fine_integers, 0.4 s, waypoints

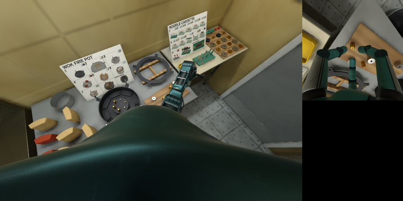R 568 -276 81, 0 1 -100, -63 77 0, 33, tips 0 -25 152, 21 12 152, -21 12 152. Base. Camera 90 -1 802, 41 -1 -91, -2 -100 0
56826,-27618,8058,-10532,29554,74,3286,0,-2499,15237,2146,1239,15205,-2114,1220,15213,0,0,0

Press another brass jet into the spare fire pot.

57026,-27621,7658,-10744,29484,-78,3322,0,-2483,15191,2175,1267,15168,-2155,1213,15224,3,0,7
